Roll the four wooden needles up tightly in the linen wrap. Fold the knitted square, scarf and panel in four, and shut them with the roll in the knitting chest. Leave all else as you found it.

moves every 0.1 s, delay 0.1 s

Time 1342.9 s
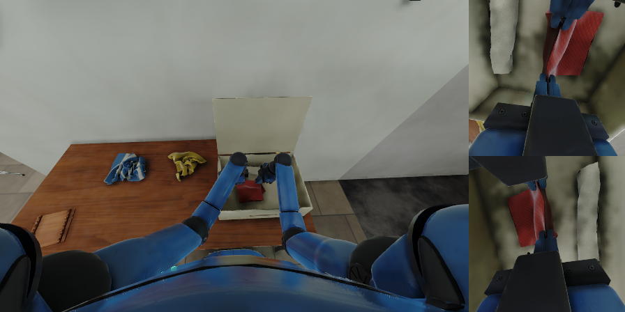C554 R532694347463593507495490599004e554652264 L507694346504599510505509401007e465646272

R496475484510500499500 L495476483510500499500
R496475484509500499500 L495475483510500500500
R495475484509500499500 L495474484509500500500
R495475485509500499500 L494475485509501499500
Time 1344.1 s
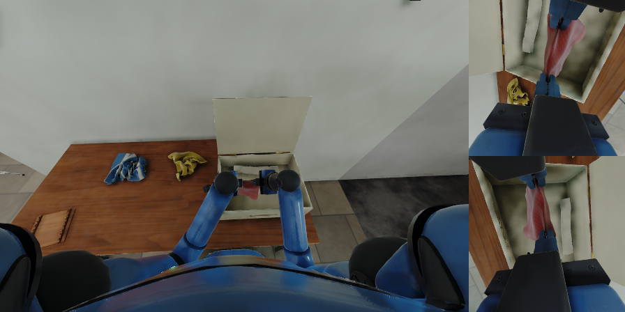C554 R524661329468585543496454588004e555654238 L499661328510588547504546412006e453654248

R496483493505501499500 L495483493505500499500
R497488495504501500500 L496488495504500499500
R499494498
hold
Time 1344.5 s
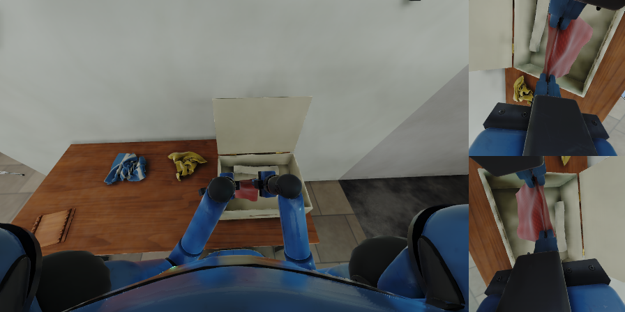C554 R523655327469582548496449586004e556654236 L497655325511585551505551414006e452654245

L500499500
R500500500 L500499500
hold
hold
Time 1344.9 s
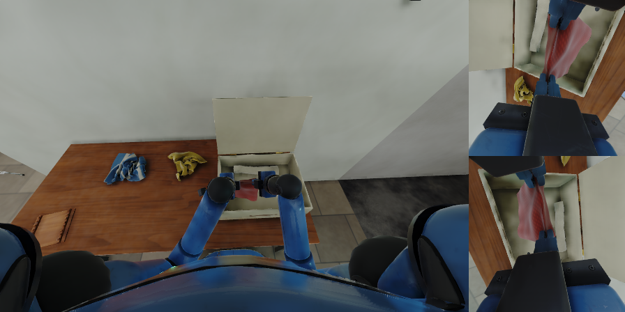C554 R523655327469582548496449586004e556654236 L497655325511585551505551414006e452654245

B498499500
B491495500
B480488501
B471482501
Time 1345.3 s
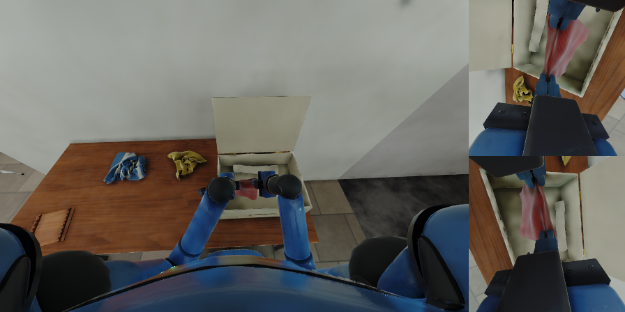C554 R523656326470583547496449586004e558654234 L498656325512585551505551414006e453654243

B466479501
B465479500
B470482500
B479487501
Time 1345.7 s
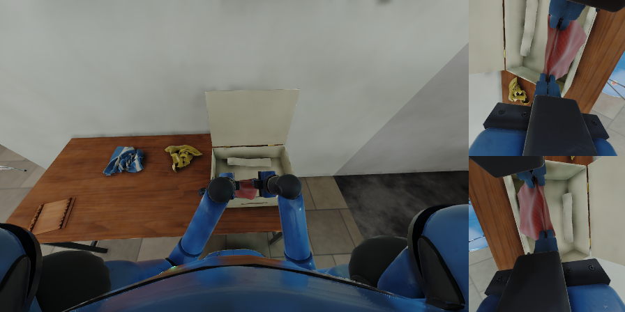C554 R522655328469582548496448585004e555654238 L497655326511585552504552414006e450654248

B490494501
hold
hold
hold
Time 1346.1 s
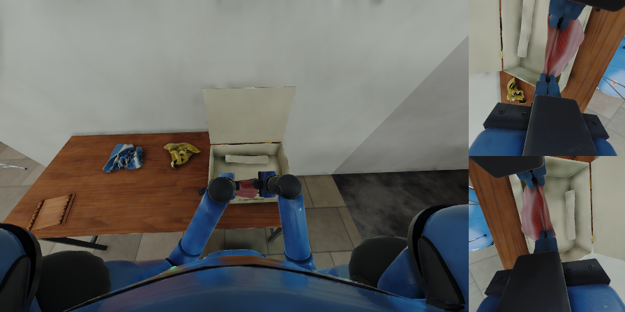C554 R523655327469582548496449586004e556654236 L497655325511585551505551414006e452654245

hold
hold
hold
hold
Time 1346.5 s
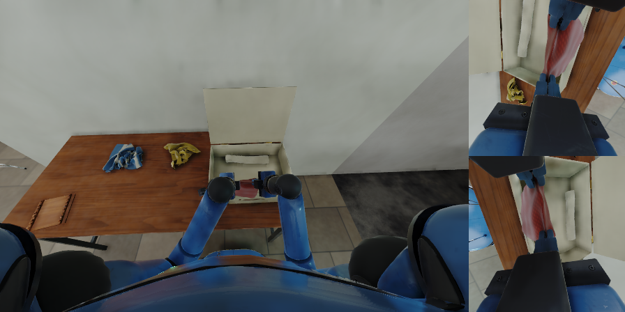C554 R523655327469582548496449586004e556654237 L497655326511585551505551414006e451654246

hold
hold
R500501498 L500502498
R501503493501500500500 L501503494501500500500
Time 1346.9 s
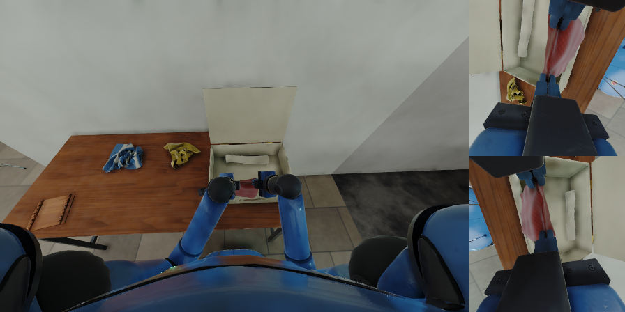C554 R523656326469582548496449586004e556654235 L498656325511585551505551414006e452654245

R502505490502500500500 L502504490502500500500
R502506488503500500500 L502506488503500500500
R502508487 L501509487
R501511487 L500512487
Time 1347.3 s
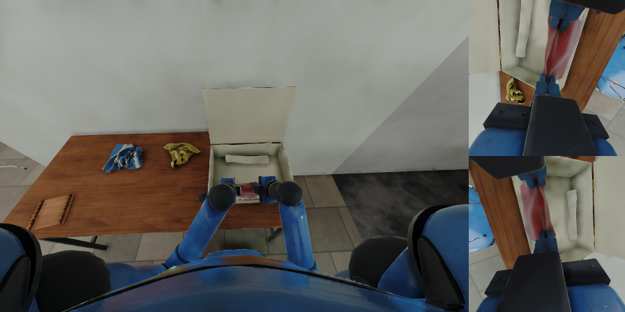C554 R524659322469581550496447584004e559653227 L498659321511584554505553416006e447654240

R501513488 L500513488
R501514489 L501514489
R501514490499500500500 L501514490499501500500
R501512491 L500512491
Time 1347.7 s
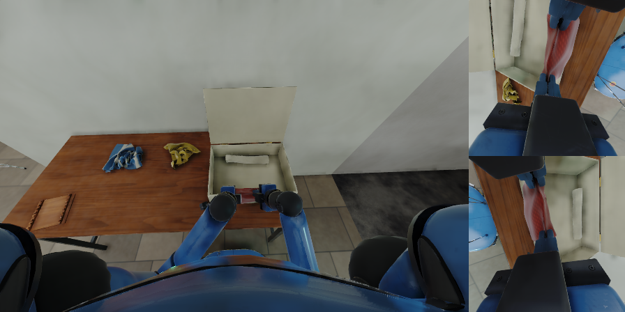C554 R524664317469581550496447585004e561651220 L499664316511584553504553415006e443654236

R500509493499500500500 L500509494499500500500
R500507495 L500507496
L500504497
hold
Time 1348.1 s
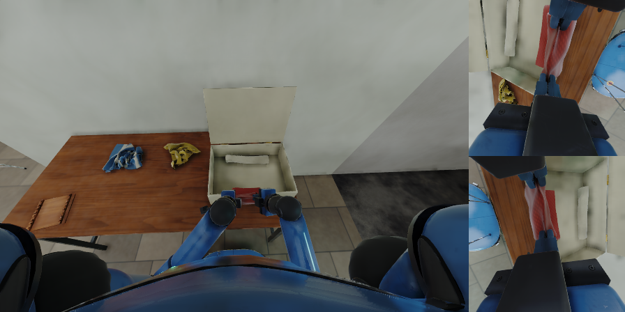C554 R524668315469582548496448585004e563649215 L499668313512585552504552415006e440654233

hold
hold
hold
hold
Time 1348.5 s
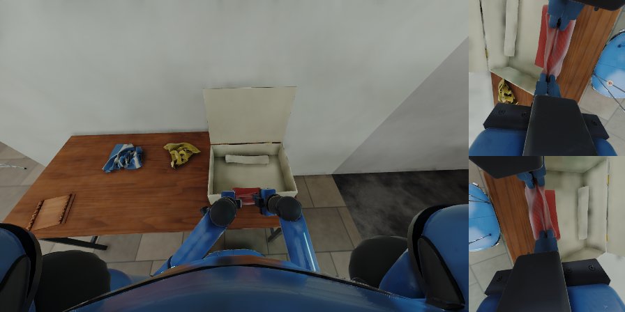C554 R524668315469582548496448586004e562649215 L499668313512585552504552415006e440654233

hold
L499499501
hold
hold
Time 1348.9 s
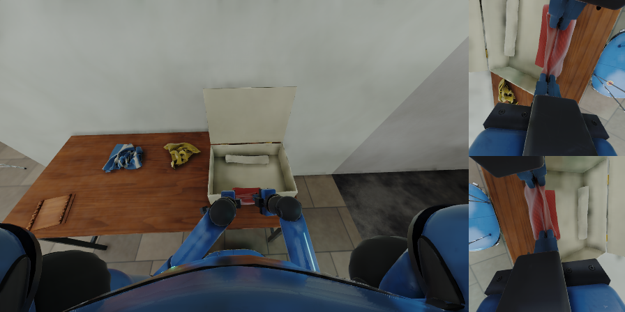C554 R524668315469582548496448586004e562649215 L498668314512585552504552415006e440654233

hold
hold
hold
R500494502 L500494501
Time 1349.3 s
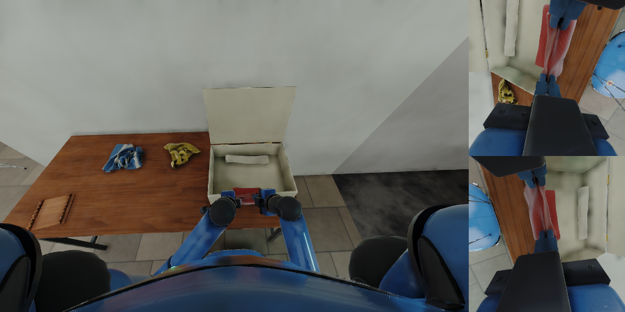C554 R524668315469582548496448586004e562649215 L498668314512585552504552415006e441654233

R500489503499500499500 L500489503499500500500
R500487503 L499487504
R500488503499500500500 L499488504499500500500
R500493502 L500493502
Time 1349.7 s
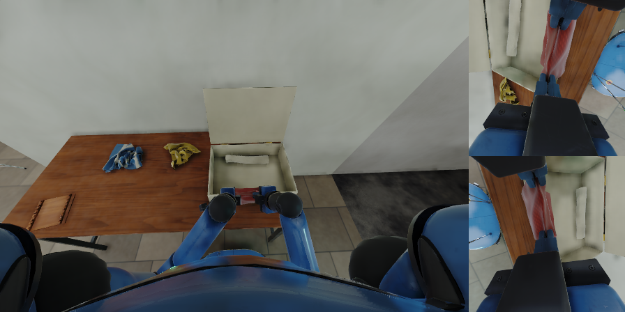C554 R524663316470583547496450586004e561651220 L498663315512585551504550414006e444654236

hold
hold
hold
hold
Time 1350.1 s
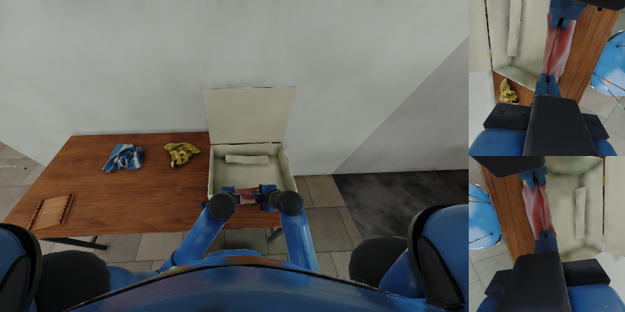C554 R524662316470583547496450586004e561651221 L498662315512586550504550414006e444654237

hold
B496500500
B484500500
B469500501
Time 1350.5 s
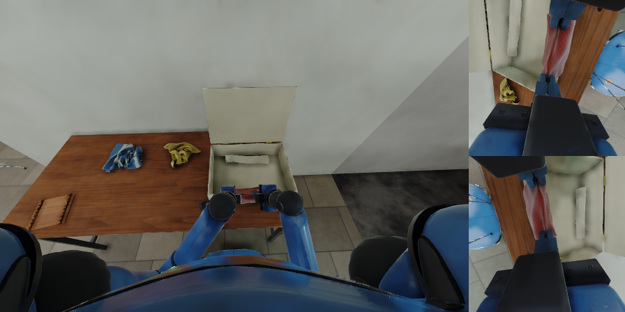C554 R524663316470583546496450587004e561651220 L498663314512586550504550413006e444654236

L500497494 B460500501
B463500501
B475500501
hold
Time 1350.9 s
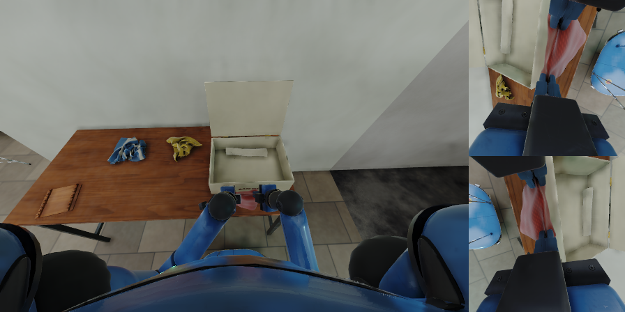C553 R524662318470582548496449586004e561651225 L498662317512585551504551414006e444655241

hold
hold
hold
hold
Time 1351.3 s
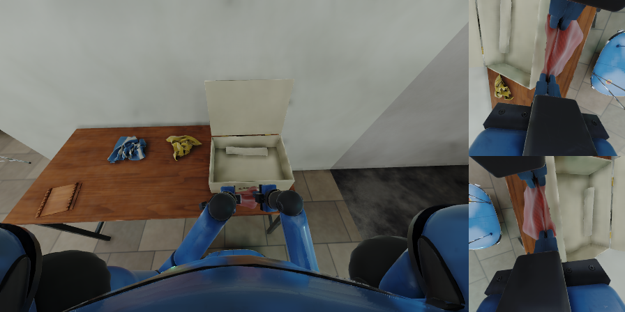C554 R524663315470583546496451587004e561651217 L498663314512586550504550413006e444654233

hold
hold
hold
hold
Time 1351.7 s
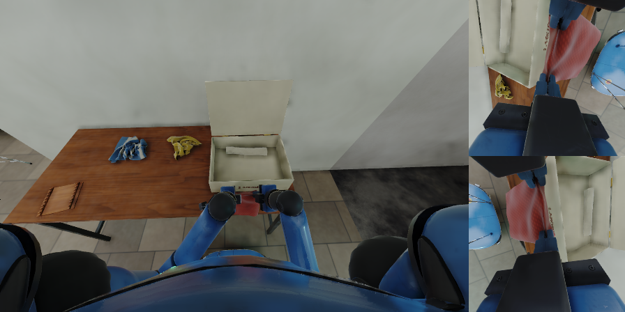C554 R524662317470583547496449586004e561651222 L498662316512585551504551414006e444654238

hold
B500500500
hold
hold
